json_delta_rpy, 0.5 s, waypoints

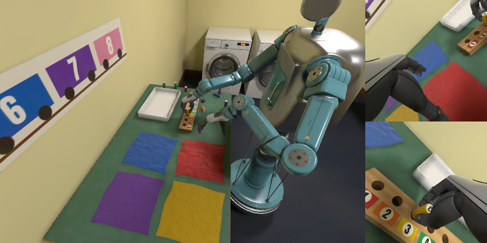R 580 -56 63, 0 0 -100, 100 0 0, 15, tips 15 30 125, 21 60 125, 4 60 126. L 402 243 193, 0 0 -100, -100 0 0, 96, tips 15 12 123, 21 -106 124, 4 -106 125. Base. Camera 421 899 818, 15 -74 -66, -98 -20 1

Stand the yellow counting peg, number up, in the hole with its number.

{"right": {"position": {"x": -0.4, "y": 0.3, "z": -12.0}, "grip": 0.01, "thumb": {"thumb_x": -0.1, "thumb_y": 6.1, "thumb_z": -1.8}, "index": {"index_x": -0.7, "index_y": -3.0, "index_z": -0.8}, "middle": {"middle_x": 0.3, "middle_y": -3.9, "middle_z": -1.6}}, "left": {"position": {"x": 0.0, "y": -0.1, "z": 0.0}}, "base": {"forward": 0.0, "left": 0.2, "turn_left": 0.0}}
